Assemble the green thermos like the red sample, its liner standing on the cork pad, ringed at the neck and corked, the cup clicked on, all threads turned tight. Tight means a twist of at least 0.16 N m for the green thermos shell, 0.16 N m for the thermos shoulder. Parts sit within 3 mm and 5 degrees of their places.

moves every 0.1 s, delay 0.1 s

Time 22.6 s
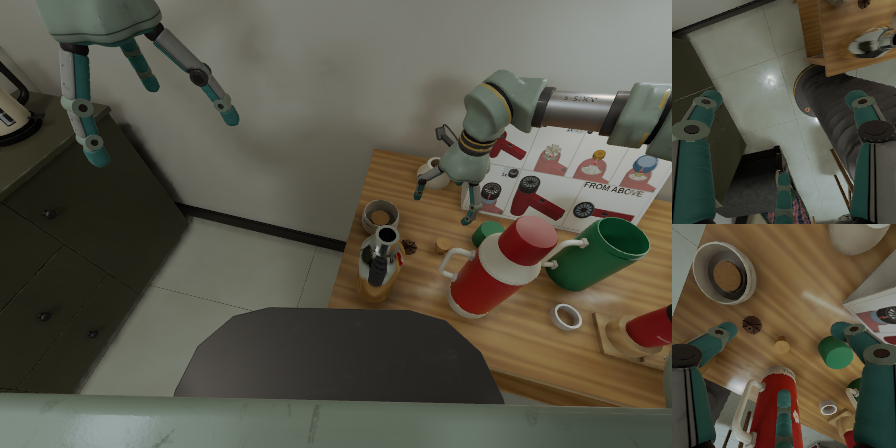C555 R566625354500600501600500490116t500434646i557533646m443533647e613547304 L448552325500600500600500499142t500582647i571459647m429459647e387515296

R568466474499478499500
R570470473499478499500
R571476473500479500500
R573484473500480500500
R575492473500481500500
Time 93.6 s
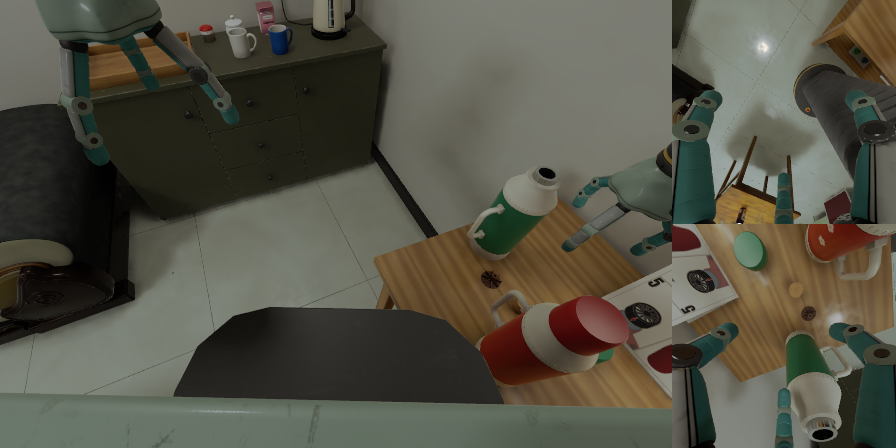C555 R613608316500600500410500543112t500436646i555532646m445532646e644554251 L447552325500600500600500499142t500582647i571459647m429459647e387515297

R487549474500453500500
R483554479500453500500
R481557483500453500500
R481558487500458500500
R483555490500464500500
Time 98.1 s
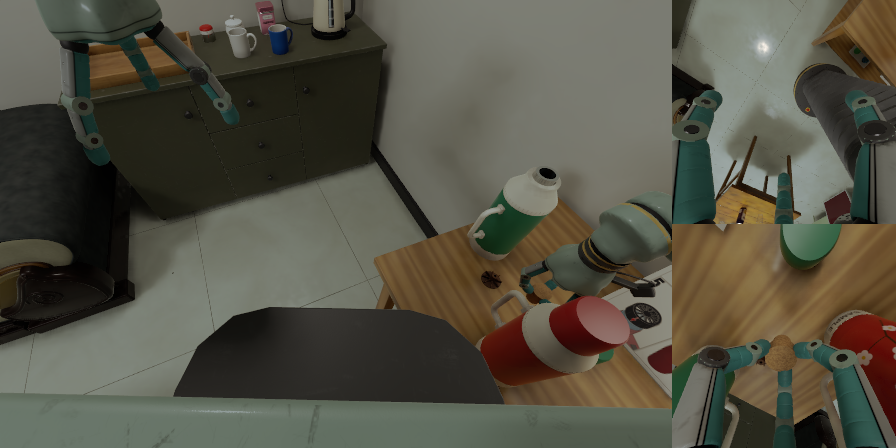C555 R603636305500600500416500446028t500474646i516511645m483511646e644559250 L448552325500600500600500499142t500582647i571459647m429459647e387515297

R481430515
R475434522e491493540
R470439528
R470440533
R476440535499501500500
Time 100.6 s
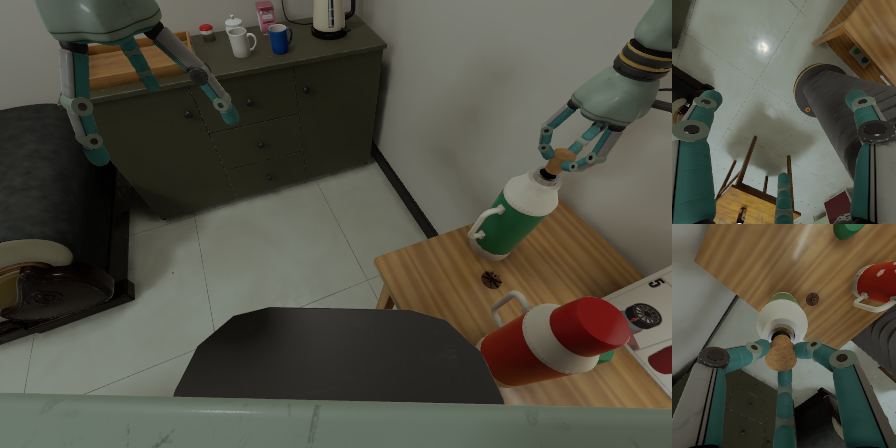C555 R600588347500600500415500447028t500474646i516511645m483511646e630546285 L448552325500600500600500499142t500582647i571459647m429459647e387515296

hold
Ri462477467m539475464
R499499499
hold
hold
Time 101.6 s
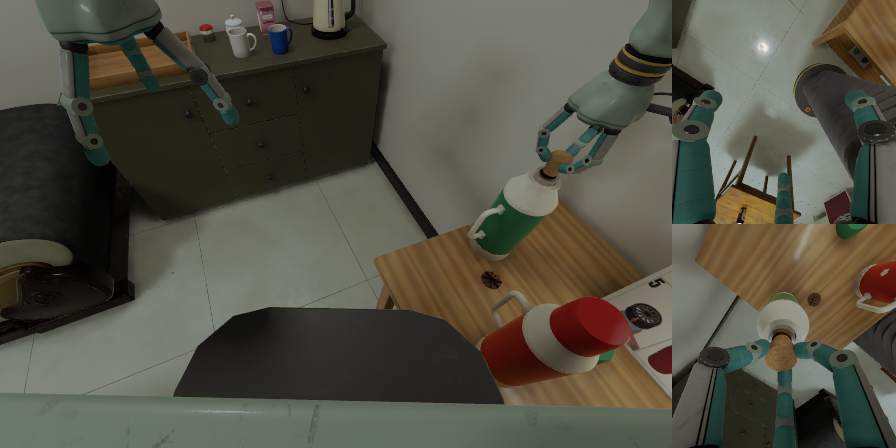C555 R600589347501600500415501447028t500474646i516511645m483511646e630547285 L448552325500600500600500499142t500582647i571459647m429459647e387515296

R499504499
R500506499
R499506499
hold
R499501499
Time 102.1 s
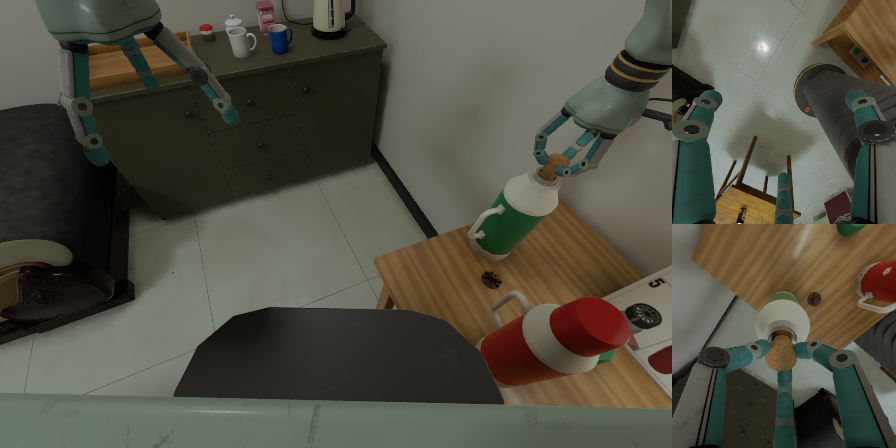C555 R600591347500600500415500447028t500474646i516511645m483511646e630548285 L448552325500600500600500499142t500582647i571459647m429459647e387515296

hold
hold
R500503499
R499507499
R499510498
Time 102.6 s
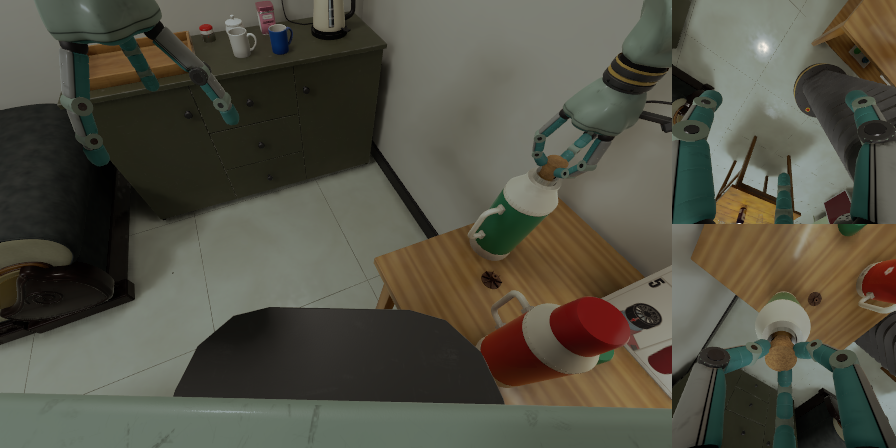C555 R600592348500600500415500447028t500474646i516511645m483511646e630549285 L448552325500600500600500499142t500582647i571459647m429459647e387515296

R499511499
R500511499
R500511499
R500514498
R500517499499500500500
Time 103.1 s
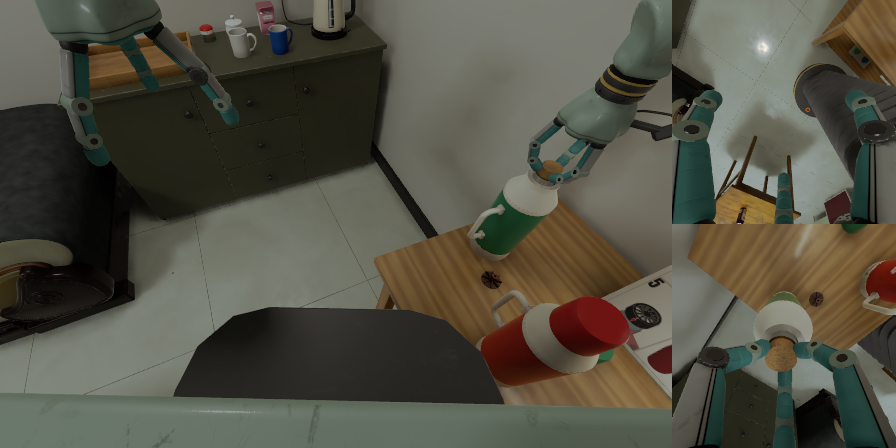C555 R600596348500600501415500448028t500474645i517511645m483511646e631551285 L448552325500600500600500499142t500582647i571459647m429459647e387515297

R500517499m538477466
hold
hold
hold
R500507499t500518492i478487487m522487487
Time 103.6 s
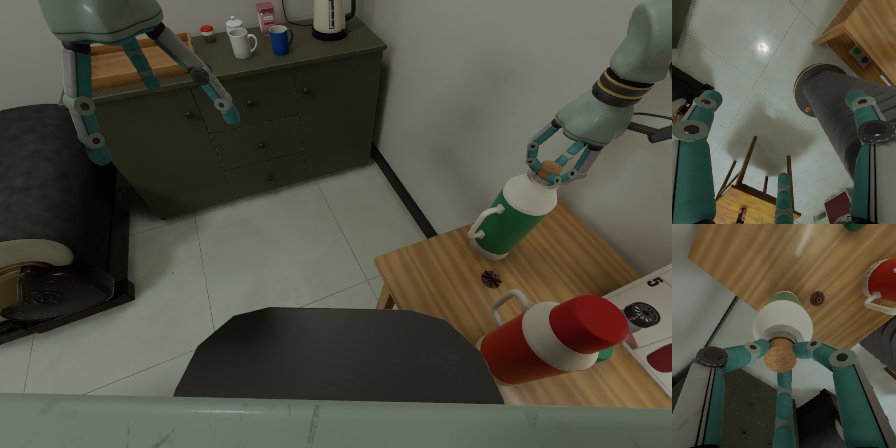C555 R601596349500600502415501448028t500473645i517510644m483511645e631552286 L448552326500600500600500499142t500582647i571459647m429459647e388515298

R499500498t500501500i499500500m500500501
R499498499t500499500i501501500m499501500
R500496499t500498500i501501500m498501500
R499486498t500497500i502501500m498501500
R500475494t500492500i510505500m489505500
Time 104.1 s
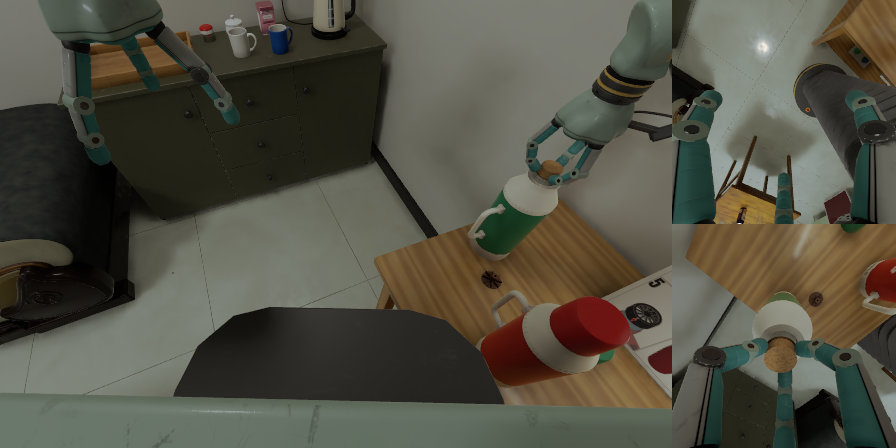C555 R600596348500600500415500448033t500471645i519511645m481512645e630551285 L448552325500600499600500499142t500582647i571459647m429459647e387515296

R504472480t500483501i520511500m482510501
R510479463t500477501i524514501m477513501
R519497446500501499500t500478501i521513501m478512501
R525514436t500489500
R529531433
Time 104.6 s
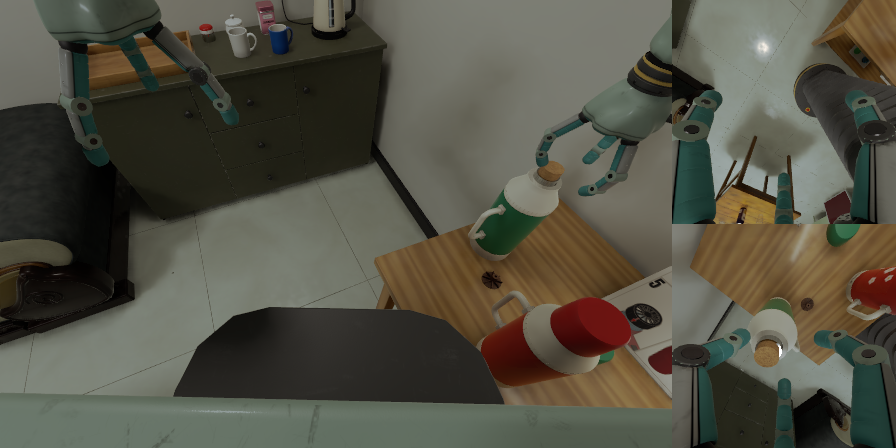C555 R603589338500600501415500448086t500446647i543525647m458525647e635547277 L448552325500600500600500499142t500582647i571459647m429459647e388515296

R530539435
R528545438i501500500
R527548441
R525551443500501500500
R525554445
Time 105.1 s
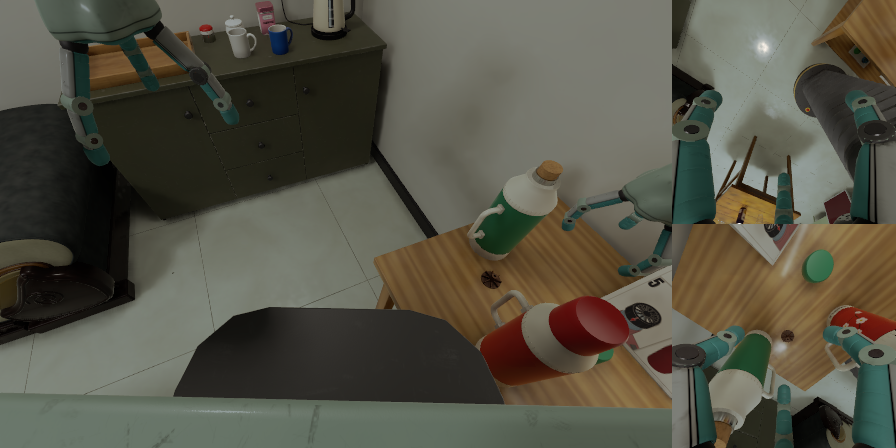C555 R615605312501600500414501448098t500443647i549529647m451529647e645551248 L447552325500600500600500499142t500582647i571459647m429459647e387515297

R524557447
R523558450
R519558456
R516555464500500500500
R511548475
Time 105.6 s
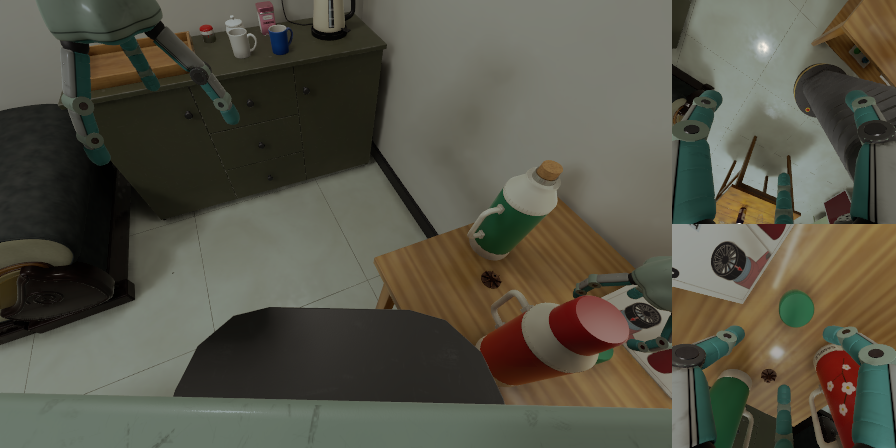C555 R626630290500600500414500449098t500443647i549529647m451529647e645547227 L448552325500600500600500499142t500582647i571459647m429459647e387515297

R507538485
R502524493
R500512497
hold
R499500499
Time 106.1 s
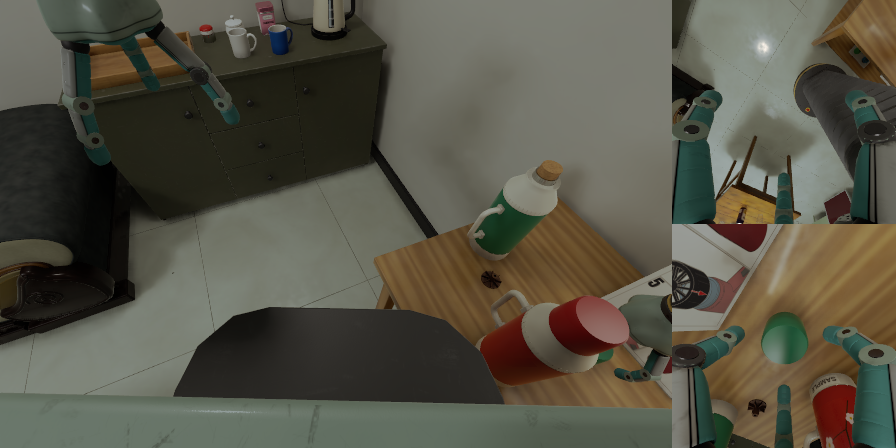C555 R629645283500600500414500449098t500443647i549529647m451529647e645547227 L448552325500600500600500499142t500582647i571459647m429459647e387515297

hold
hold
hold
R500507499t500505500i497498500m503498500
R500516499i496498500m504498500
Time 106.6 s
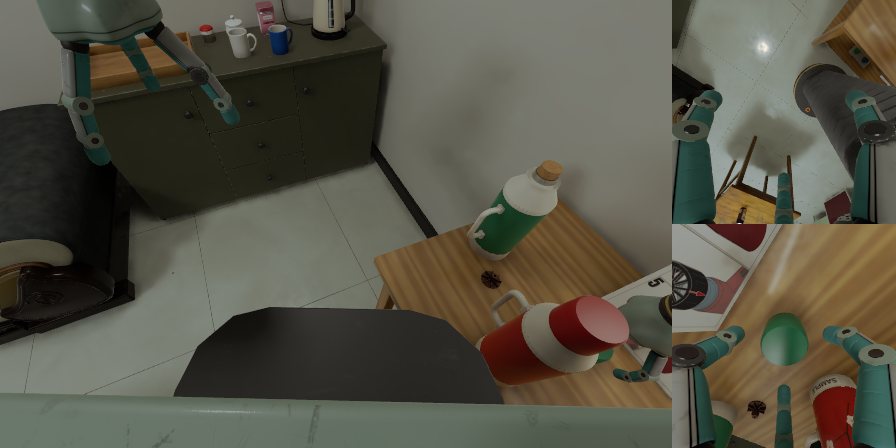C555 R629646283500600500414500449098t500443647i549529647m451529647e645548227 L447552325500600500600500499142t500582647i571459647m429459647e387515297

R500522499500500501500i496498500m504498500
R500521499t500502500i496498500m504498500
R499516499i496497500m504497500
R499512498t500503500i496497500m504497500
R499507499t500505500i496497500m504497500
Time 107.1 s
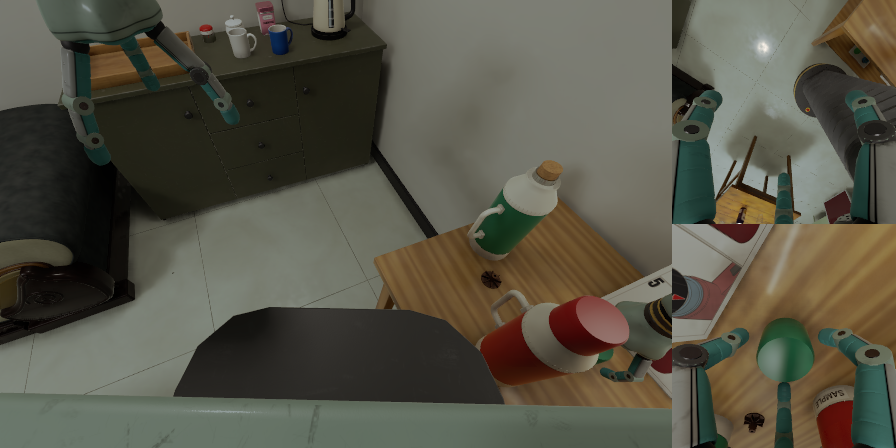C555 R629654283499600500414499449087t500448647i544525647m456525647e646550231 L448552325500600500600500499142t500582647i571459647m429459647e387515297

Rt500505500i496498500m504498500
Rt500505500i495498500m505498500
Rt500505500i495498500m505498500
Rt500505500i496497500m504497500
Rt500505500i496497500m504497500
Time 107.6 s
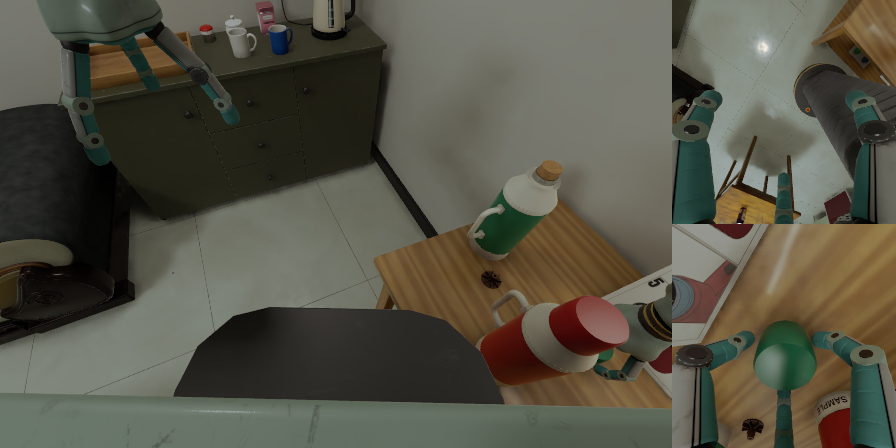C555 R629656283499600500414500449072t500455647i538522647m462522647e646551232 L447552325500600500600500499142t500582647i571459647m429459647e387515297

Rt500505500i495497500m505497500
Rt500505500i495498500m505497500
Rt500505499i493496498m507496498
Rt500518495i477487492m523487492
Rt500529489i464479481m536479481
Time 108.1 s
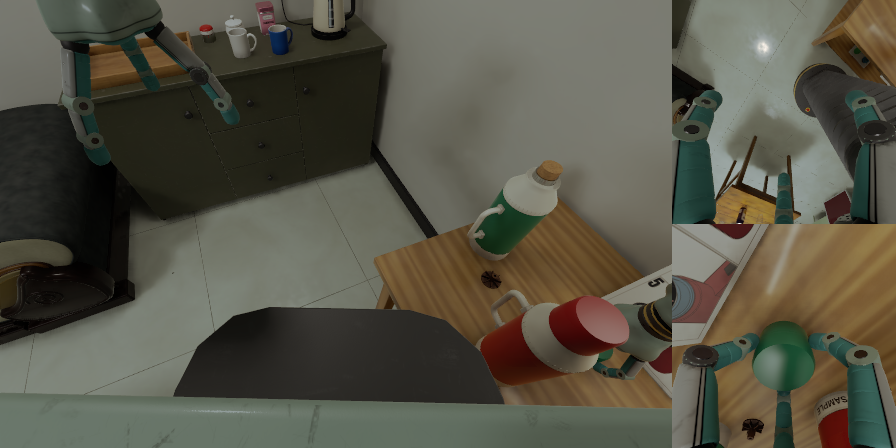C555 R629656283499600500414500449063t500460647i534520647m466519647e646551232 L448552325500600500600500499142t500582647i571459647m429459647e387515297

Rt500533486i460477477m540477477
R499492499m539478478
R499481499t500532487i461477478
R497464502
R493448505500500499500e500491481
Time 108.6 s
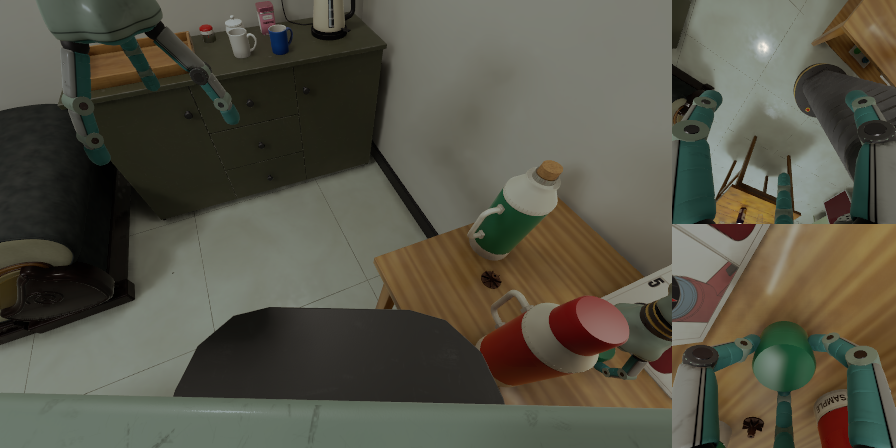C555 R629654283499600500414500449059t500462646i533519646m468519646e646550231 L447552325500600500600500499142t500582647i571459647m429459647e387515297

R488435509
R483428515
R477426520
R473426525
R470428530
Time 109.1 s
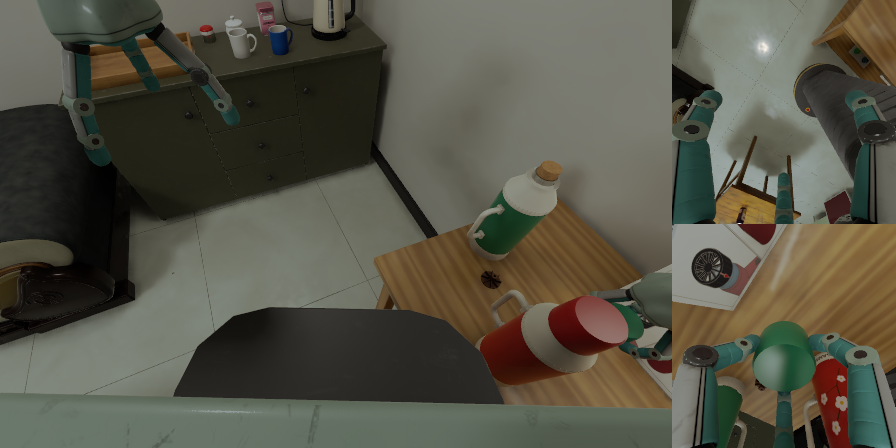C555 R625629288500600500414501449059t500462646i533519646m468519646e645547225 L447552325500600500600500499142t500582647i571459647m429459647e387515297

R468431534500499500500
R467433538
R467435541
R469438545500499501500
R473441550e486497576 Le501500501
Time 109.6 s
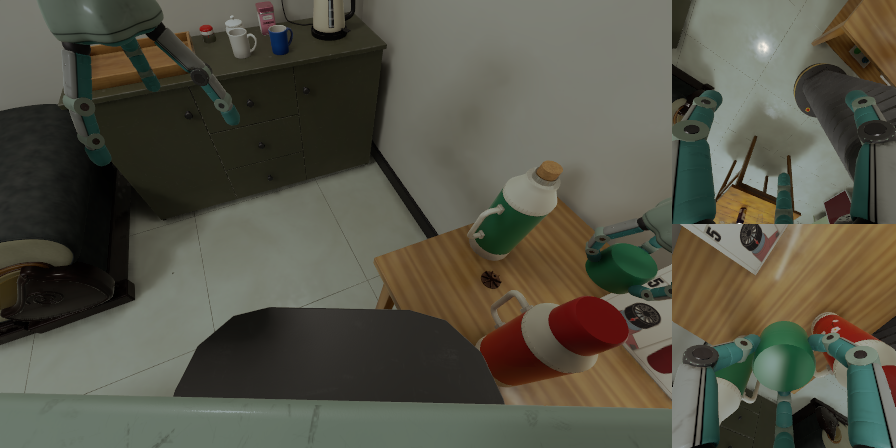C555 R612600303501600501414501448059t500462646i533519646m468519646e645550242 L448552325500600500600500499142t500582647i571459647m429459647e387515297

R478450558e480490576
R483462566500499500500e475481573
R486478570e473483566
R489492569e471488560
R491503559e473495550
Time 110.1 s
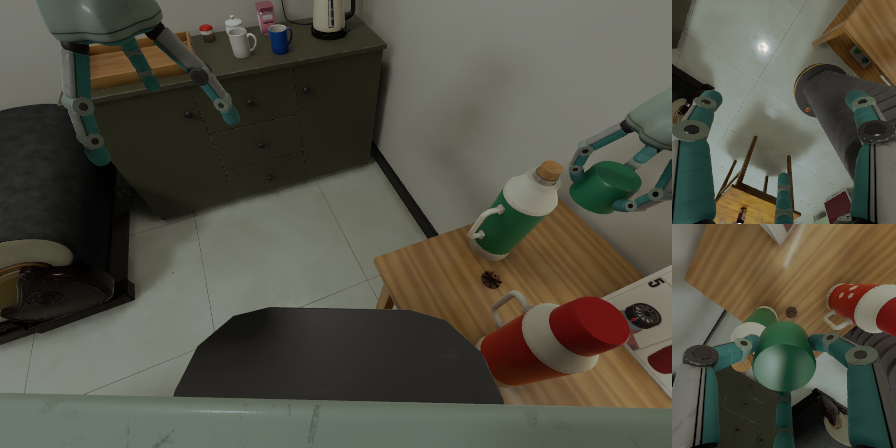C555 R603581328500600500415500447059t500462646i533519646m468519646e638545272 L448552325500600500600500499142t500582647i571459647m429459647e387515296

R494510546
R496511530
R498507516
R499503506
hold
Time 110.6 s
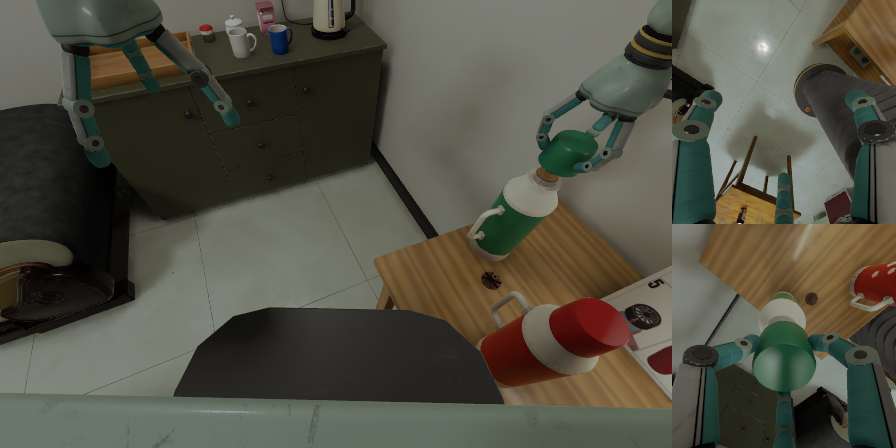C555 R601584347500600500415500447059t500462646i533519646m468519646e630545286 L448552325500600500600500499142t500582647i571459647m429459647e387515296

Rt500531488i462476478
R499499499
hold
hold
R500505499
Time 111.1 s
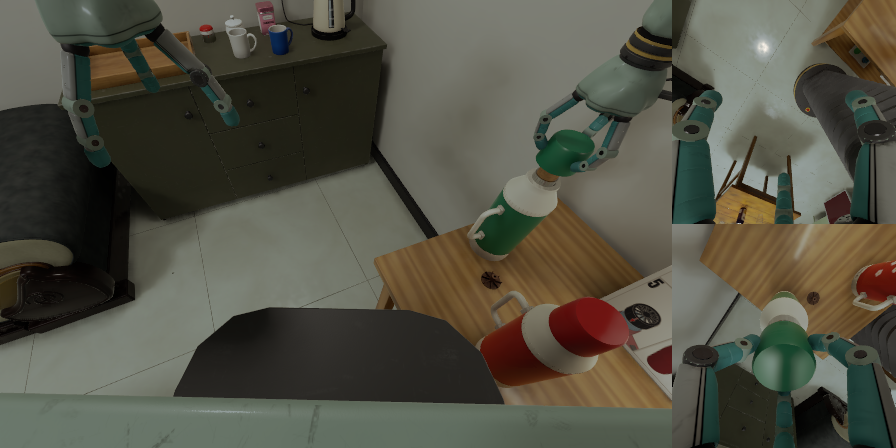C555 R600584348500600500415500447059t500462646i533519646m468519646e629545286 L448552325500600500600500499142t500582647i571459647m429459647e387515296

R501512498
R501519498499500500500
R501522498
R500520499
R499517499
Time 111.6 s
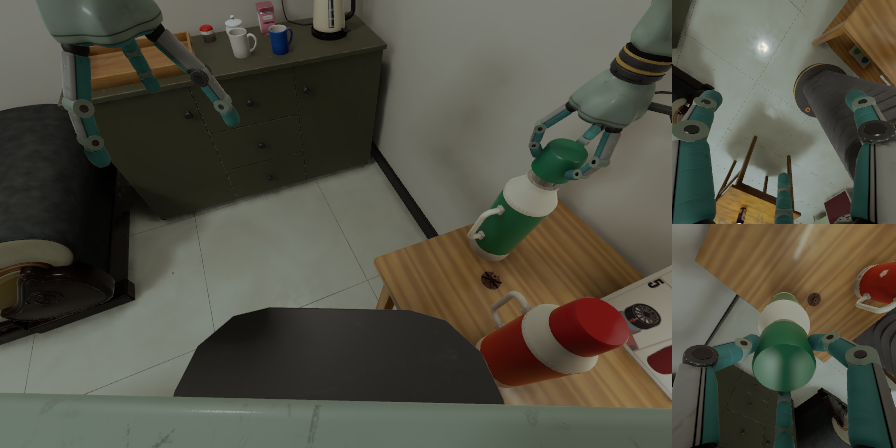C555 R601590348500600500415500447059t500462646i533519646m468519646e630549286 L448552325500600500600500499142t500582647i571459647m429459647e387515296

R499513499
R499510499
R499506498
hold
hold
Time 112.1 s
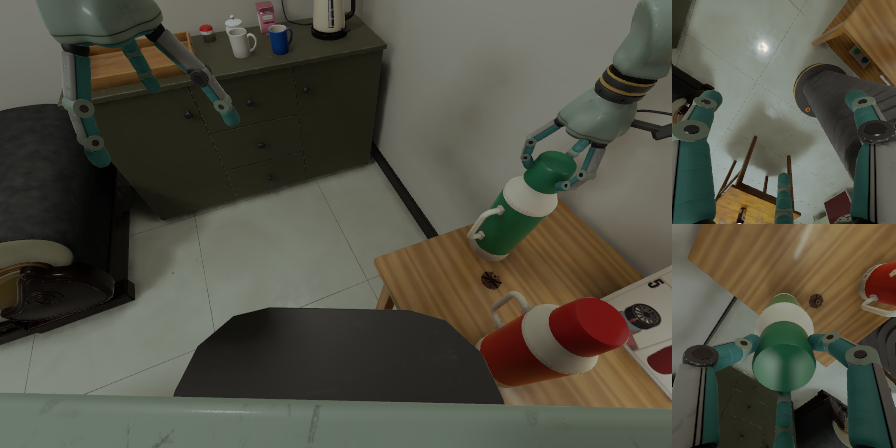C555 R601596348500600499415500447059t500462646i533519646m468519646e630552285 L448552325500600500600500499142t500582647i571459647m429459647e387515296

R499498499
hold
hold
R499503499
R499507499
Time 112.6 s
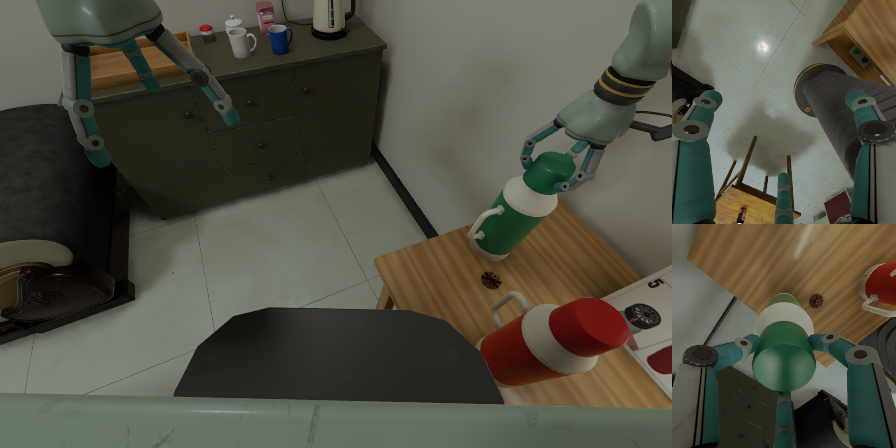C555 R601597348500600500415500447059t500462646i533519646m468519646e630552285 L448552325500600500600500499142t500582647i571459647m429459647e387515296

R499511499
R500511499
R500514498
R500518499
R500518499
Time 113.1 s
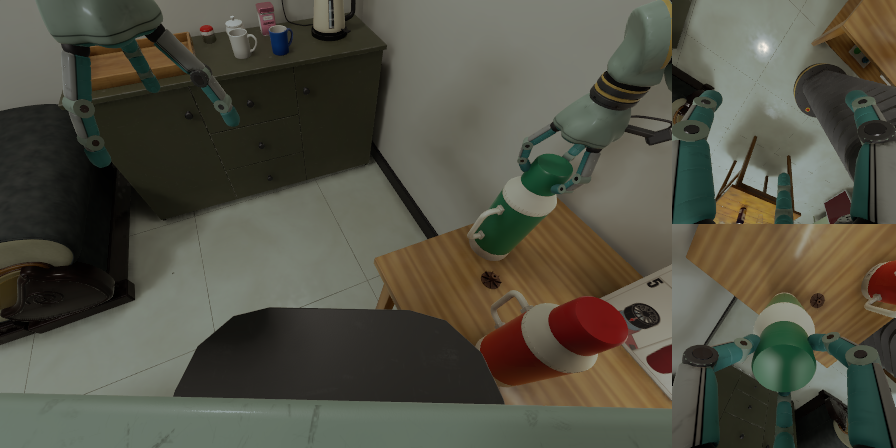C555 R601598349500600501415500447059t500462646i533519646m468519646e631554286 L448552325500600500600500499142t500582647i571459647m429459647e388515297

Rt500532487i461478479
hold
hold
R500508499t500517496i478488493m521488493
R499501498t500499500i499499500m500499500
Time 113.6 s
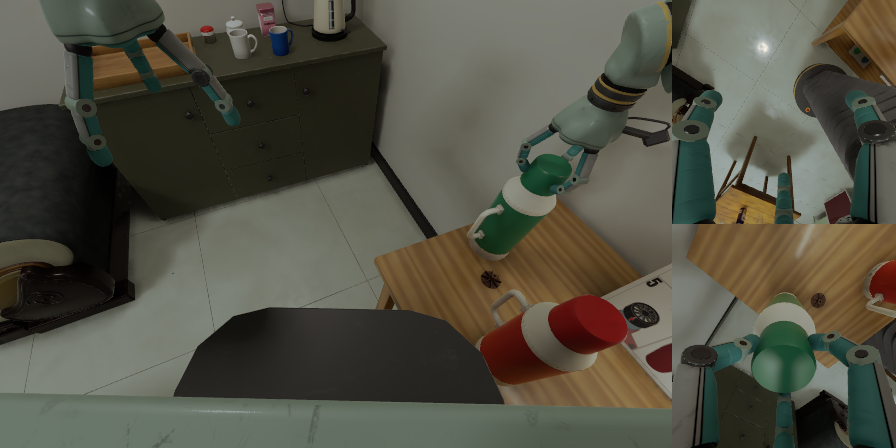C555 R601599349500600501415501447059t500462645i533519645m469519645e631554287 L448552326500600500600500499142t500582647i571459647m429459647e388515298

R499499498t500498500i501500500m499500500
R499497498t500498500i501501500m498501500
R500489498501500500500t500498500i502501500m497502500
R499478497t500493500i505504500m492505500
R498466494t500484501i514509501m485508501
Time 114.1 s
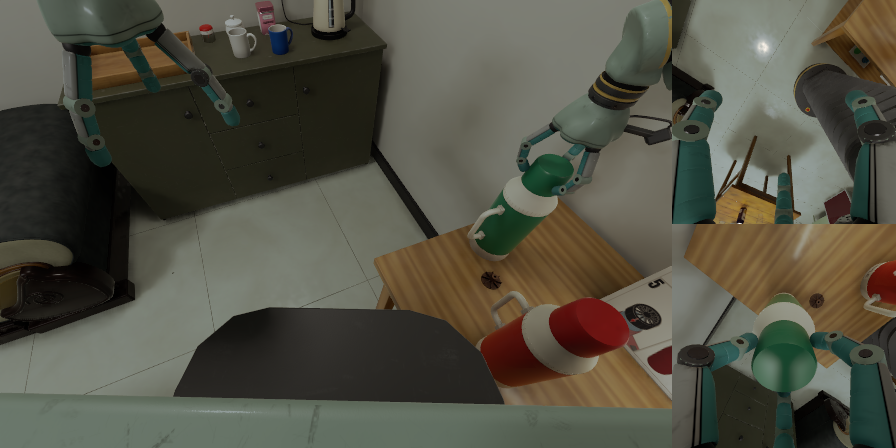C555 R600598348500600499415500447066t500458646i537520646m466520646e630553285 L448552325500600499600500499142t500582647i571459647m429459647e387515296

R496459489t500479501i519512501m481511501
R491459474i514508500m485508500
R484463458
R479472445t500498500
R476481440i501501500
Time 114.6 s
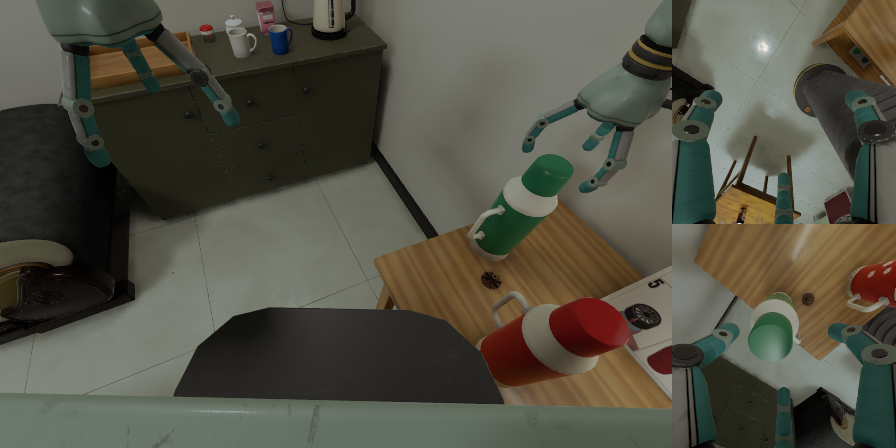C555 R597582339500600501415501447112t500436647i555532646m445531646e633545280 L448552325500600500600500499142t500582647i571459647m429459647e387515296

R477493445m499501500
R479503454
R484510468
R489512480
R494508490
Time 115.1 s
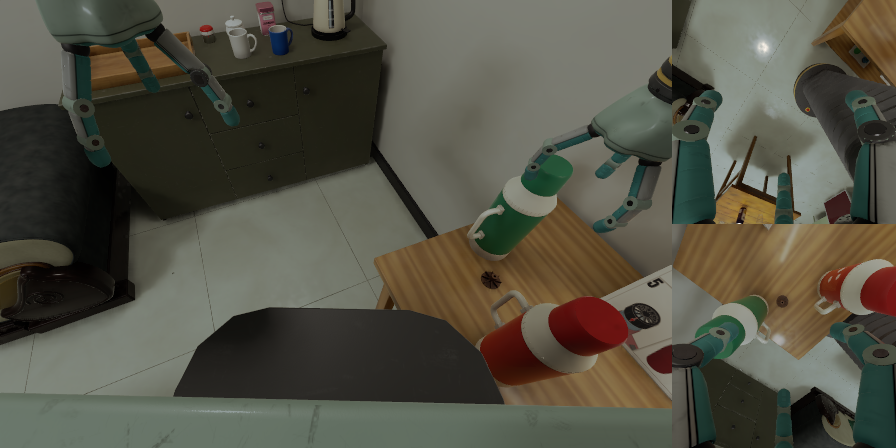C555 R589581321501600501415501447113t500436647i556532647m444532646e637546274 L448552325500600500600500499142t500582647i571459647m429459647e387515297

hold
hold
hold
hold
hold
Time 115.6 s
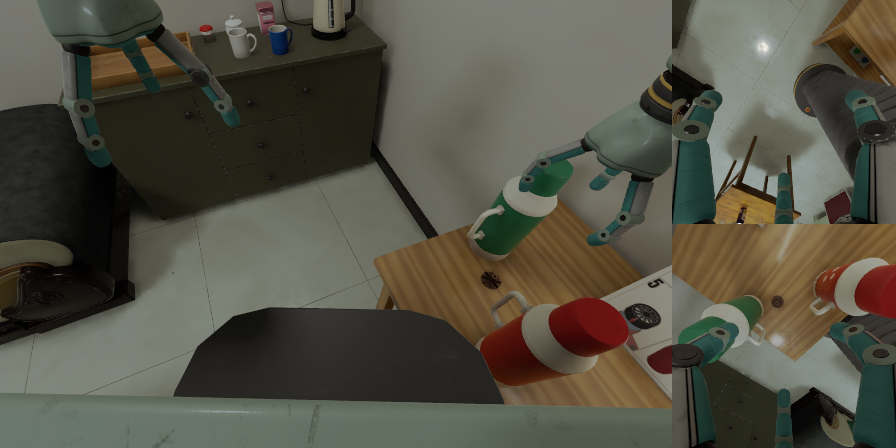C555 R588583318500600500415500447113t500436647i556532647m444532646e637548273 L448552325500600500600500499142t500582647i571459647m429459647e387515296

hold
hold
hold
hold
hold
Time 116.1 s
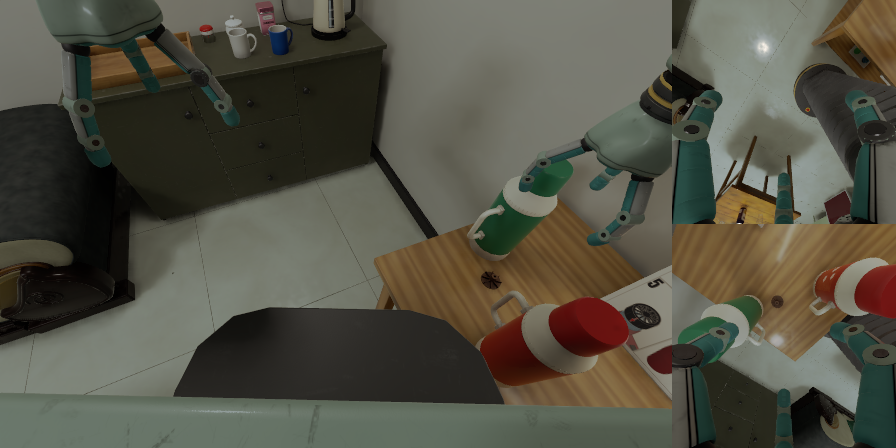C555 R588583318500600500415500447113t500436647i556532647m444532646e637548273 L448552325500600500600500499142t500582647i571459647m429459647e387515296

hold
hold
hold
hold
hold
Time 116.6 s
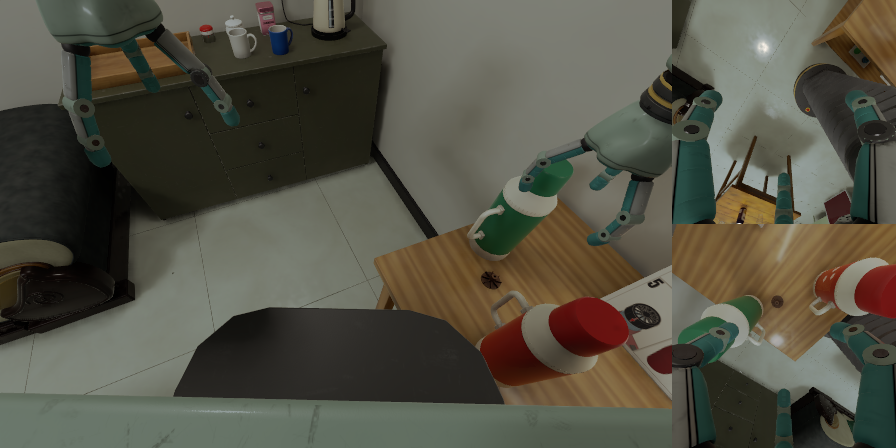C555 R588583318500600500415500447113t500436647i556532647m444532646e637548273 L448552325500600500600500499142t500582647i571459647m429459647e387515296

hold
hold
hold
hold
hold
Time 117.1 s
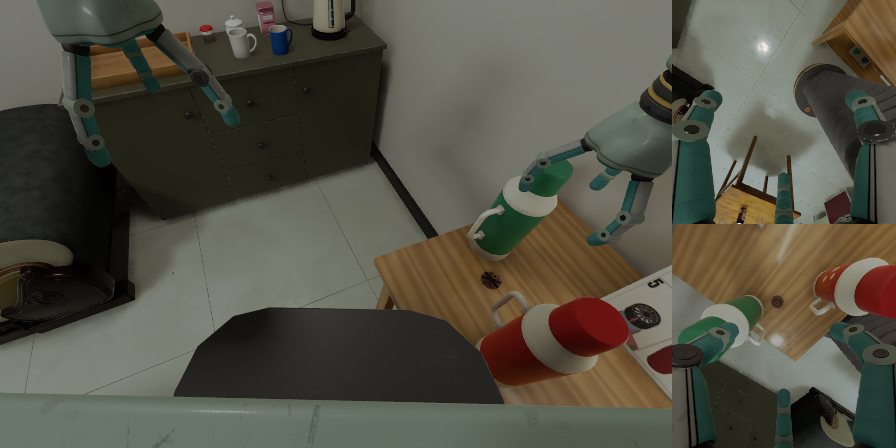C555 R588583318500600500415500447113t500436647i556532647m444532646e637548273 L448552325500600500600500499142t500582647i571459647m429459647e387515296

done
